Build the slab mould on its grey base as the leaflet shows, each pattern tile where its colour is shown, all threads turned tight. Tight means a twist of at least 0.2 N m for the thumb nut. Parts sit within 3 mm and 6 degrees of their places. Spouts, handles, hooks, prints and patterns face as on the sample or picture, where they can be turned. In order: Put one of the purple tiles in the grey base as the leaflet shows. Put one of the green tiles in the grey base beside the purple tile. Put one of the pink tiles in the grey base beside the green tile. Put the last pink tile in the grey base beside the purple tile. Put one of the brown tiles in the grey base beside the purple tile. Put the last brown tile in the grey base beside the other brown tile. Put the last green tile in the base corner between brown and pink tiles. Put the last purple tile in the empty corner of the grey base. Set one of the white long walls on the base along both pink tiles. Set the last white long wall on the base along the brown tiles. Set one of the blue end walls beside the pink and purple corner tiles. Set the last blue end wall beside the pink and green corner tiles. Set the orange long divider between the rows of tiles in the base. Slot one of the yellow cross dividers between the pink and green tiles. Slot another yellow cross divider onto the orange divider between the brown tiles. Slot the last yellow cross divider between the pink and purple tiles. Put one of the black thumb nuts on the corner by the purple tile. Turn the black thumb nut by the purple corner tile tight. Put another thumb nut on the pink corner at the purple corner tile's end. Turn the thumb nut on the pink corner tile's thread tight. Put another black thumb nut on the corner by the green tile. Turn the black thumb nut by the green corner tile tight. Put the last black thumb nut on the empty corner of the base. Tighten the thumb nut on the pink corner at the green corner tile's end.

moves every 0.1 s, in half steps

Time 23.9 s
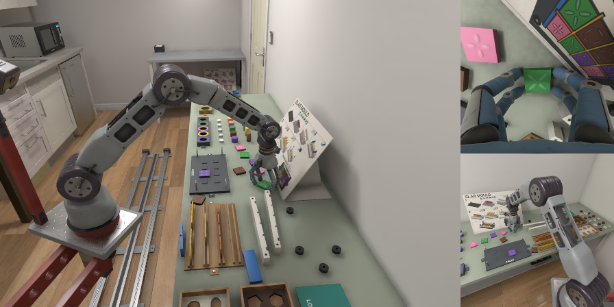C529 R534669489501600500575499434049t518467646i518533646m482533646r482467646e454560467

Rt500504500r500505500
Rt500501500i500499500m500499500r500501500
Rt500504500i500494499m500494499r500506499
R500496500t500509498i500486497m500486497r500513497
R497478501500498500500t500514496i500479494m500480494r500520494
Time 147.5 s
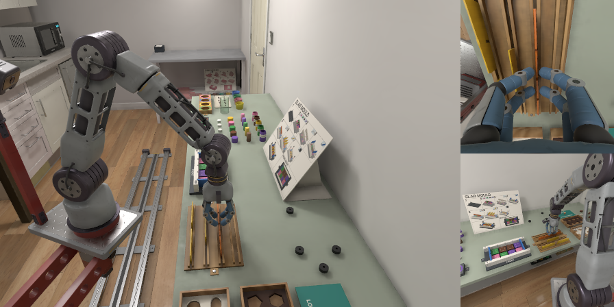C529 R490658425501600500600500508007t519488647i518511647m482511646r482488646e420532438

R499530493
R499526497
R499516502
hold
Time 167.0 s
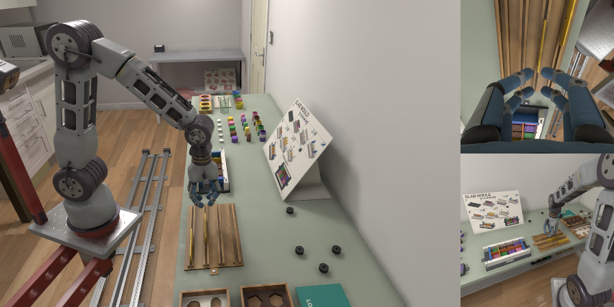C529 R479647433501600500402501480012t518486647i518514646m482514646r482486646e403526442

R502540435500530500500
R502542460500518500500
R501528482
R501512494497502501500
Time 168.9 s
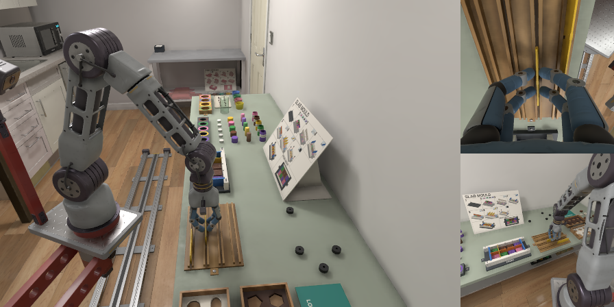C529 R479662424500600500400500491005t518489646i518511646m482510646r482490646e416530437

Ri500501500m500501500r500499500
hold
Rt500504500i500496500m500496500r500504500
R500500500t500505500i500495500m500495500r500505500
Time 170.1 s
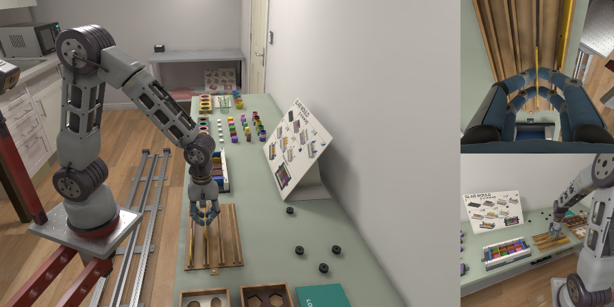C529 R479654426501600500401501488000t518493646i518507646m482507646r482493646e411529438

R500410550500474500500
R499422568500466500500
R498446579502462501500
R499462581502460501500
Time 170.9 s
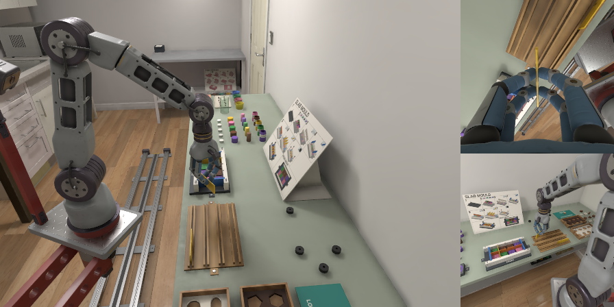C529 R478637456501600500420500440000t518493646i518507646m482507646r482493646e398525447

R497498580500460500500
R499502581500460500500
R497500580502460501500
R497500580502458501500
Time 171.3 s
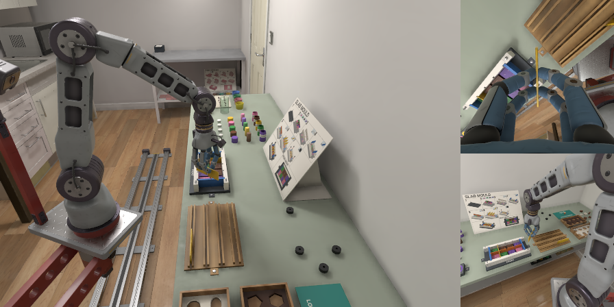C529 R478637472500600499441500419000t518493646i518507646m482507646r482493646e399525451

R498500579503458499500
R499502581501460498500
R499504581500460500500
R499506581500460500500
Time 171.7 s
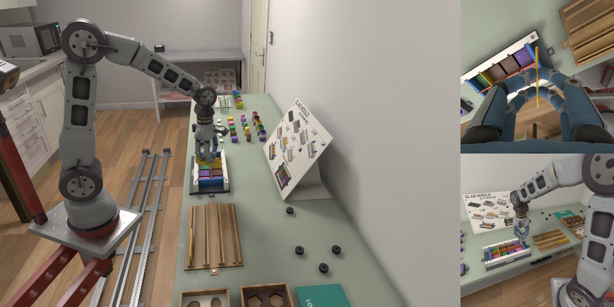C529 R477637489501600499466500406000t518493646i518507646m482507646r482493646e402526456

R498510579502460501500
R497514580502458501500
R497524580502458501500
R498538579500460500500
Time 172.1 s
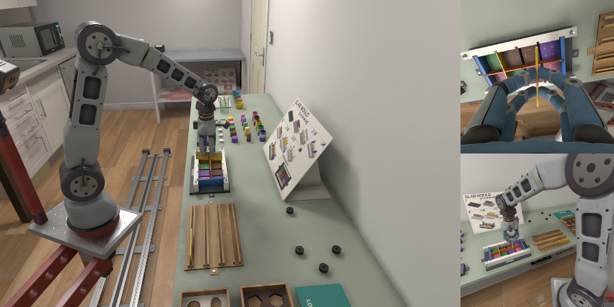C529 R477641505501600500495500400000t518493646i518507646m482507646r482493646e407529462

R498548565500468500500
R499552543500480500500
R498540520503490499500
R499522506
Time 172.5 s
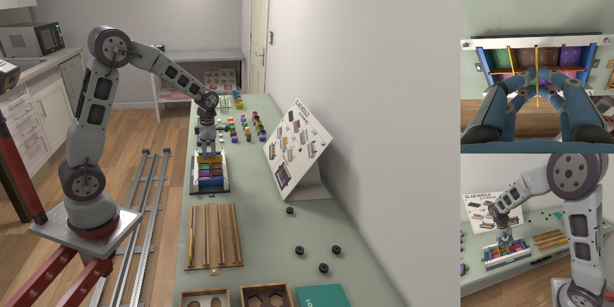C529 R477650513501600500508500400000t518493646i518507646m482507646r482493646e413532470

hold
hold
hold
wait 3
R501502498501498507500
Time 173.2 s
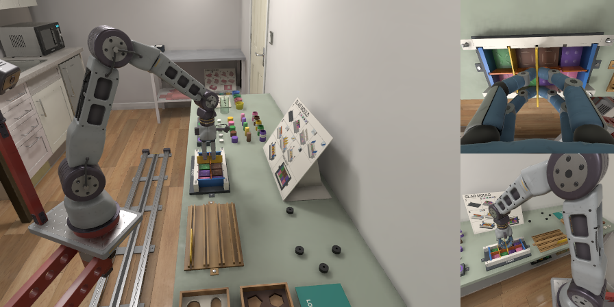C529 R477650513501600500508500400000t518493646i518507646m482507646r482493646e413532470

R503506499499498513500
R503510499500498512500
R500512500
R503510499
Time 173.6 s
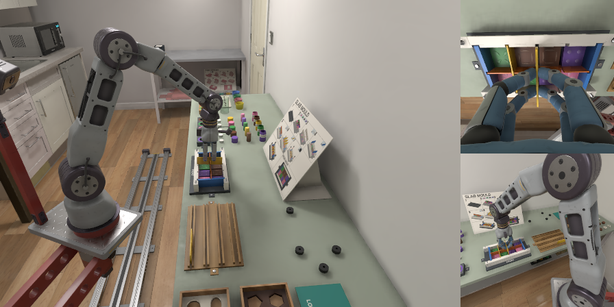C529 R477652513494600501509501400000t518493646i518507646m482507646r482493646e416534471

R506506501
R504504500500500496500
R498508499499500493500
R494512499500500491500
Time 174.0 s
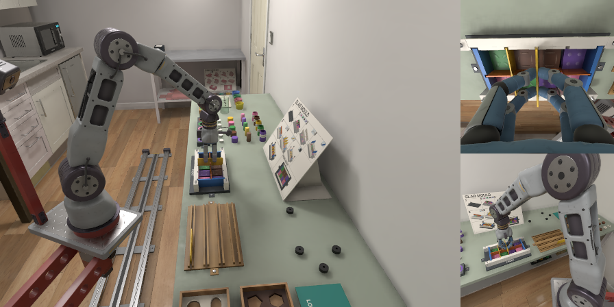C529 R477653513498600501509501400000t518493646i518507646m482507646r482493646e416534471

R494518499501500494500
R497522501500500496500
R498528499
R500530500
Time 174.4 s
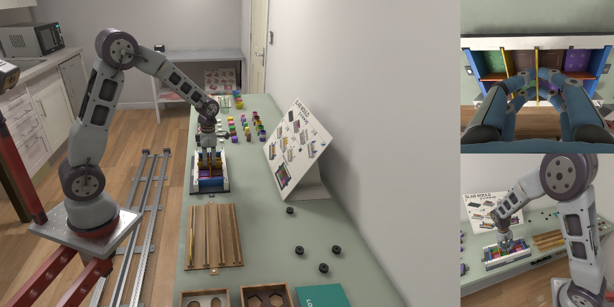C529 R477658513500600501509501400000t518493646i518507646m482507646r482493646e417534472

R500528500
R500518500
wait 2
R500502500t500511494i500483491m500483491r500518491
R500500500t500504498i500494497m500494497r500506497
Rt500499500i500501500m500501500r500499500
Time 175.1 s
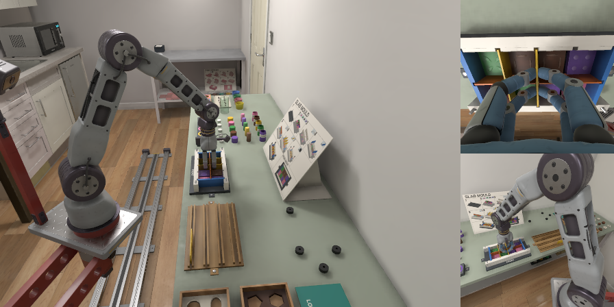C529 R477661513500600501509501400000t518492646i518509646m482508646r482492646e418535473

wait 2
Rt500499500i500501500m500500499r500499500
R500500500t500497500i500502500m500502500r500497500
R500498500t500496500i500504500m500504500r500496500
R500488500i500503500
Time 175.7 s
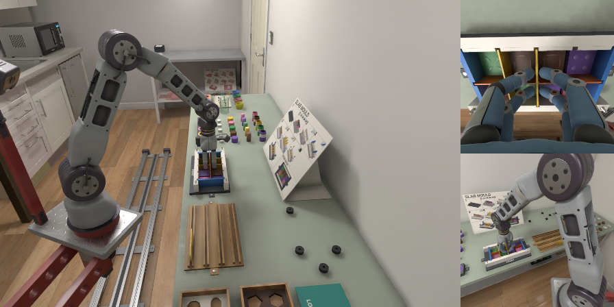C529 R477661513500600501509501400008t518488646i518512646m482512646r482488647e418535473

R499476497
R499452481500492500500t500499500i500501500
R499434461500484500500i500501500m500501500r500499500
R497436435500472500500
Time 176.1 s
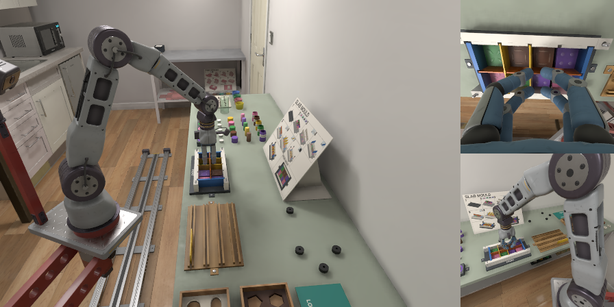C529 R477650508500600501517501401010t518487646i518513646m482513646r482487647e413532468

R494454415500464500500
R494470403500460500500
R492480402500458500500
R494488403500458500500
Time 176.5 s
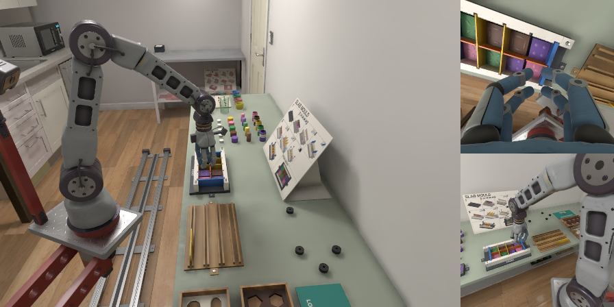C529 R475645491500600501540501408011t518487646i518514646m482514646r482486647e405527458

R492492402500458500500
R494496403497458501500
R494498403497458501500
R494500403498458499500
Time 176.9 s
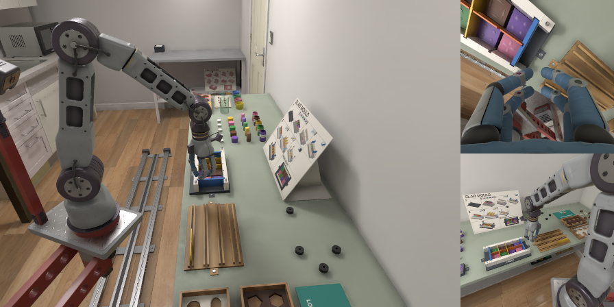C529 R474644471500600501565501424011t518487646i518514646m482514646r482486647e400526451

R492500402500460500500
R494500403500458500500
R494500403500458500500
R494500403498458499500
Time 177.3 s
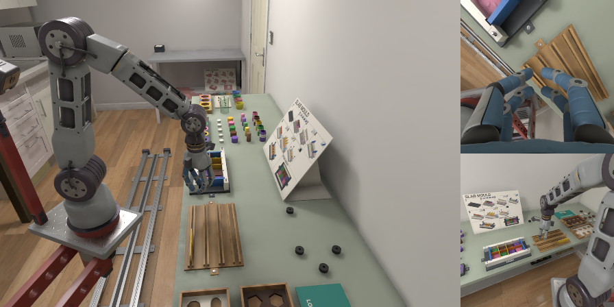C529 R472644449500600502586501449011t518487646i518514646m482514646r482486647e397525446

R494500403498458499500
R494504403497458501500
R494506403497458501500
R494508403498458499500
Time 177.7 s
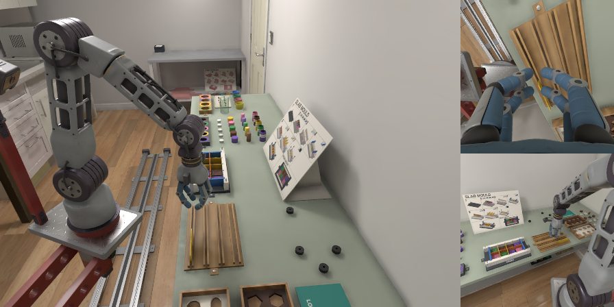C529 R471645429500600501597500476011t518487646i518514646m482514646r482486647e397525442

R494512403500458500500
R494522403500460500500
R494532408497462501500
R495538431498470499500
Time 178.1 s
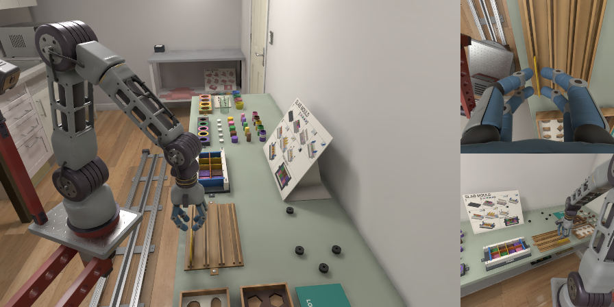C529 R469650410500600500600500503011t518487646i518514646m482514646r482486647e401526436

R498542458498480499500
R499528481
hold
hold
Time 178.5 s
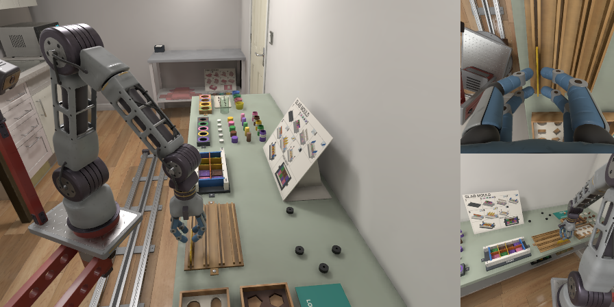C529 R469654406500600500600500508011t518487646i518514646m482514646r482486647e405527433

hold
hold
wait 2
R501516498r500501500
R502530496t500504499i500494498m500494498r500507498
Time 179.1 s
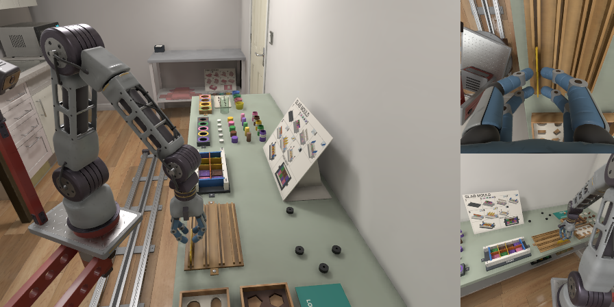C529 R469656406500600500600500508011t518487646i518514646m482514646r482487647e406527433

R502540496t500500501i500499500m500499500r500502500
R501536498t500502500i500497499m500497499r500504499
R500524500t500508497i500489496m500489496r500512495
Rt500501500i500499500m500499500r500501500
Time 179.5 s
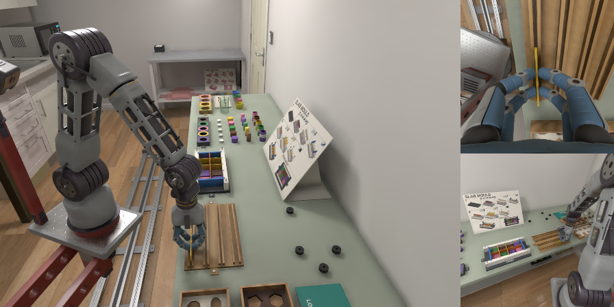C529 R469662406500600500600500508001t518491645i518508645m482508645r482492645e411529430

R500500500500500500500t500498501i500503502m500503502r500496501
Rt500497501i500504502m500504502r500495501
Rr500496501
Rm500501500r500499500
Rt500503500i500496500m500496500r500503500
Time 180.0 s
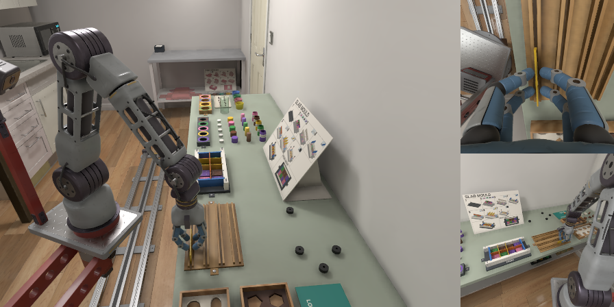C529 R469662406500600500600500508007t518488646i518512647m482512647r482488646e411529430

R500502500t500505500i500495500m500495500r500505500
Ri500495500m500495500
Rt501500500m500494500r500505500
Rt500503499i500494498m500495498r500504499
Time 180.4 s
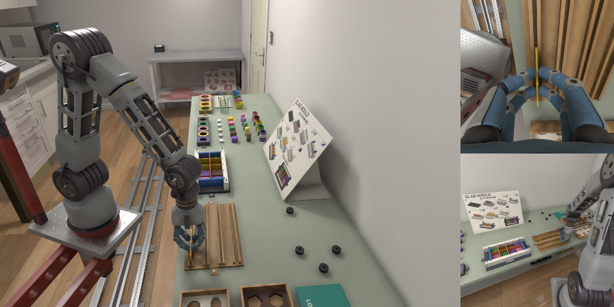C529 R469662406500600500600500508001t518491647i518509647m482509647r482491647e411529430

Rt500510496i500486493m500486493r500513494
R500490500t500516492i500478488m500479488r500522488
R501468503500498500500t500517491i500476486m500477486r500524486
R502438513500494500500
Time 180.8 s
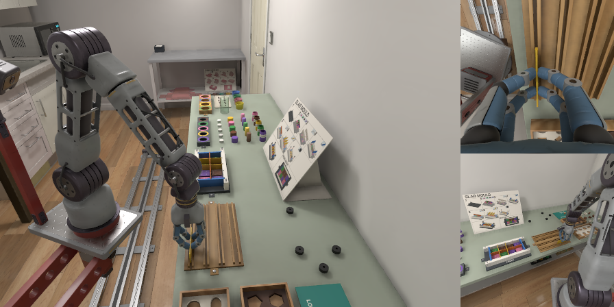C529 R469660406500600500600500509000t518493646i518507646m482507646r482492646e409529431

R503414531500484500500m500478487
R505410553500474500500
R506424572500466500500
R508446582502462501500
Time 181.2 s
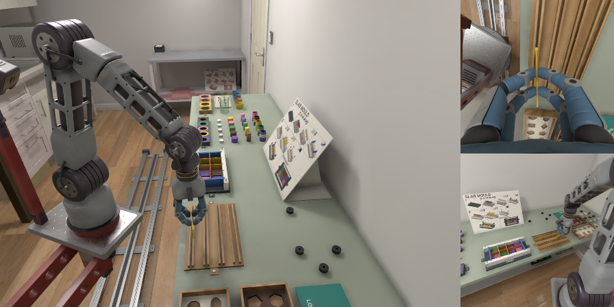C529 R470643415500600500597500525000t518493646i518507646m482507646r482492646e397525438

R506462585502460501500
R507476586502458501500
R507486586500458500500
R508492584500458500500
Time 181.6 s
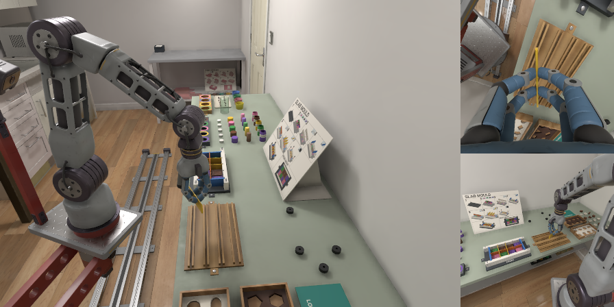C529 R472637433500600499586500551000t518493646i518507646m482507646r482492646e393524443

R508496584502460501500
R508498584502460501500
R507500586502460501500
R506500585501458498500
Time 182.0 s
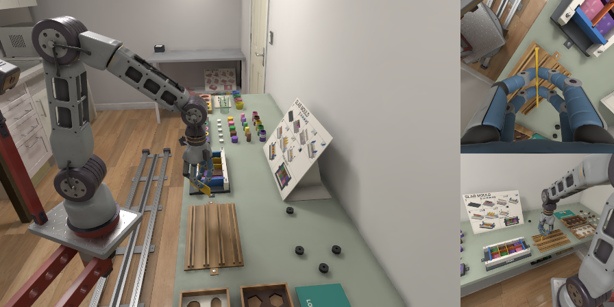C529 R473636450499600499568501573000t518493646i518507646m482507646r482492646e394524446

R507502586503458499500
R507500586502458501500
R508502584502460501500
R508502584500460500500
